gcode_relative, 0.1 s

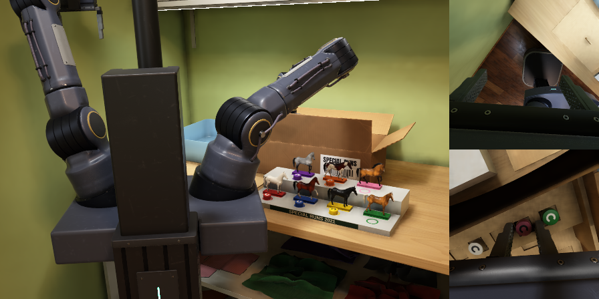R 494 -375 97, -6 8 -99, 80 60 0, 33. L 457 264 504, 0 0 -100, 0 -100 0, 110. Base. Camera -997 -123 565, 95 -3 -30, -4 -100 -4

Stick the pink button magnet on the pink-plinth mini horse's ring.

T1 G91 G1 X0.0 Y0.0 Z-0.3 A0.0 B0.1 C0.0 S20.6
